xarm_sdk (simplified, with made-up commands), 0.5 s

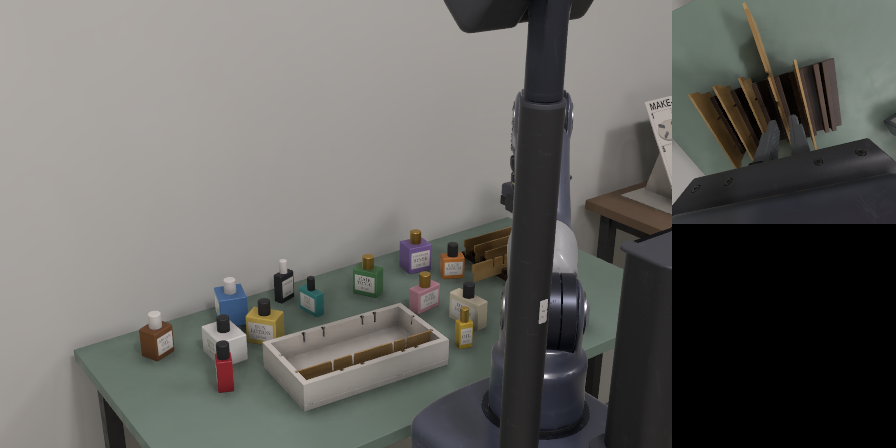R 515 -406 72, 0 0 -100, -100 3 0, 17. Base. Camera -799 908 899, 77 -49 -39, -55 -84 -2
arm.set_servo_cartesian([514.6, -406.5, 72.1, 179.7, 0.2, -91.8])
arm.set_gripper_position(130)
base.move(0.0, 0.0, 0.0)

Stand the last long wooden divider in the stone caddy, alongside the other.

arm.set_servo_cartesian([514.8, -406.3, 49.5, 179.8, 0.2, -91.8])
base.move(0.2, 0.0, 0.0)
